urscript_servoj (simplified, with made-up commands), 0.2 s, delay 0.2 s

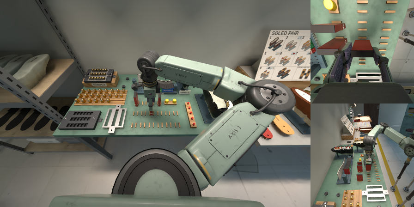R joints 60 103 -78 126 -73 92 -24, 598 33 98, 0 0 -100, -100 -3 0, 50. Torso joints 618. Base. Head 1 50. Camera 233 2 542, 64 1 -77, 2 -100 0
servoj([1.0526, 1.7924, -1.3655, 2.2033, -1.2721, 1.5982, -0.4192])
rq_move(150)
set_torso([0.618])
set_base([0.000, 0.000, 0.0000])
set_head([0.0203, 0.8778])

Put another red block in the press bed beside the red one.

servoj([1.0166, 1.8946, -1.2110, 2.0497, -1.1141, 1.7192, -0.4701])
rq_move(160)
